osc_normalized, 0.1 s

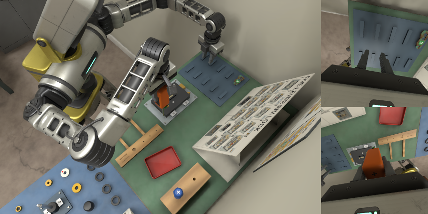R 390 -28 251, 0 0 -100, -50 -87 0, 42. L 501 316 81, -1 1 -100, 83 -55 -2, 32. Base. Camera 551 -396 896, -20 43 -88, 95 31 -6

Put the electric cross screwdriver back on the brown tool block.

[0.107, -0.125, 0.013, 0.000, 0.000, 0.000, 0.42, 0.000, 0.000, 0.000, 0.000, 0.000, 0.000, 0.42, 0.000, 0.000, 0.000]
